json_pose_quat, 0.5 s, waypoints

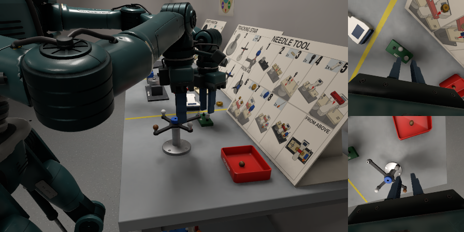R 472 -89 127, 1 0 -100, 1 -100 0, 26. L 574 110 58, 0 -1 -100, 50 -86 1, 26. Base. Camera 424 -627 361, 5 91 -40, 100 -7 -4
{"right": {"position": [0.472, -0.089, 0.127], "rotation": [0.001, -1.000, -0.004, -0.006], "gripper": 0.026}, "left": {"position": [0.574, 0.110, 0.058], "rotation": [0.005, 0.965, 0.261, -0.004], "gripper": 0.026}, "base": [0.000, 0.000, 0.000]}

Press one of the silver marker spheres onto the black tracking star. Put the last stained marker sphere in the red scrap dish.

{"right": {"position": [0.412, -0.069, 0.122], "rotation": [0.001, -1.000, -0.004, -0.002]}, "left": {"rotation": [0.005, 0.966, 0.260, -0.003]}}
